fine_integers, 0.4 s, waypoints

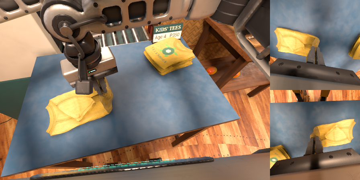R 317 76 172, 0 -3 -100, -34 94 -2, 4. L 460 123 173, 0 -2 -100, 34 -94 2, 4. Base. Head -5 57. Camera 110 -6 478, 54 -5 -84, -9 -100 0
31725,7577,17246,5369,-30907,408,444,46037,12316,17321,30763,5401,18,443,0,0,0,-880,9960

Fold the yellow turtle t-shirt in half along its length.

30996,9738,17469,5376,-30921,397,0,45310,14526,17584,30768,5408,-1,0,-1,5,-1,-867,9953
